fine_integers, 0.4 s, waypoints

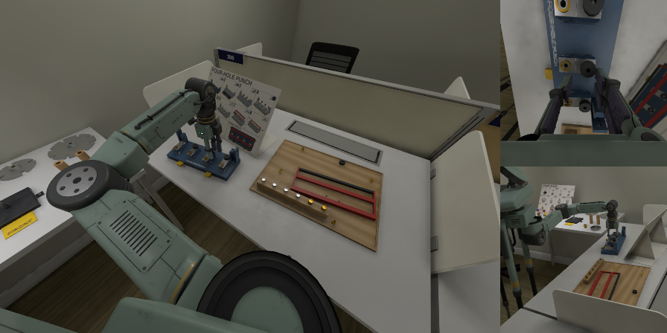R 697 268 75, 0 1 -100, 98 -18 0, 38. Base. Head 12 48. Camera 233 16 543, 65 14 -74, 21 -98 0
69726,26765,7536,-24136,-20049,-55,3836,0,0,0,2079,8380

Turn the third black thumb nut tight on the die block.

70418,31049,7504,-24128,-20054,37,3839,-11,-5,-2,2074,8380
